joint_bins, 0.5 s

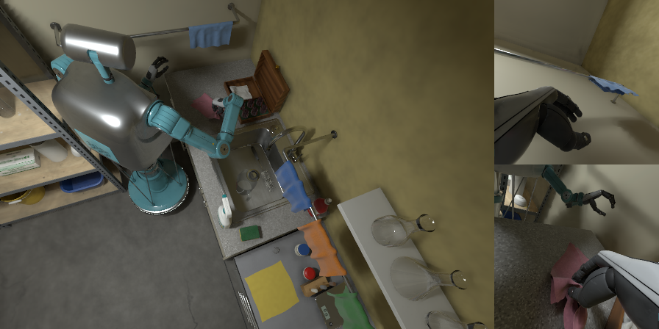R joints 19 42 -12 100 77 -85 -56, 413 -280 47, 0 0 -100, 26 97 0, 0, tips 15 43 122, 21 55 124, 4 55 123. L joints -4 10 -26 99 23 39 -20, 467 100 160, 97 -24 -3, -3 -1 -100, 33, tips 15 -23 124, 21 -71 125, 4 -71 125. Torso joints 411. Base. Camera -370 -675 1278, 42 6 -91, 45 -88 15

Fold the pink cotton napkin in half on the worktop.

135 125 128 132 133 124 137 0 128 128 128 128 128 128 128 128 128 128 128 128 128 128 128 128 87 128 128 128 128 128 128 128 128 128 128 128 128 128
